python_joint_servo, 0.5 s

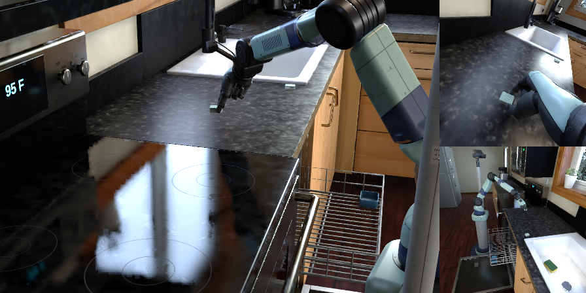R joints -105 34 -46 88 18 25 42, 242 631 977, -12 36 -93, 90 43 5, 11, tips 15 28 124, 15 64 125, 7 45 63, -10 42 56, -22 41 51. Camera -1157 -119 1469, 82 44 -36, 47 -88 1
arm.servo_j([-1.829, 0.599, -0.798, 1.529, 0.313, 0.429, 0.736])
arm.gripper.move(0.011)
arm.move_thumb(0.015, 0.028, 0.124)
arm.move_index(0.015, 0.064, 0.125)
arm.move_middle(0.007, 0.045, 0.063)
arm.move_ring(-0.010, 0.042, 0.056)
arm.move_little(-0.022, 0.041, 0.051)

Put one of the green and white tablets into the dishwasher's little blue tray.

arm.servo_j([-1.648, 0.461, -0.774, 1.668, 0.267, 0.301, 0.546])
arm.gripper.move(0.000)
arm.move_thumb(0.016, 0.040, 0.121)
arm.move_index(0.017, 0.052, 0.122)
arm.move_little(-0.021, 0.041, 0.052)
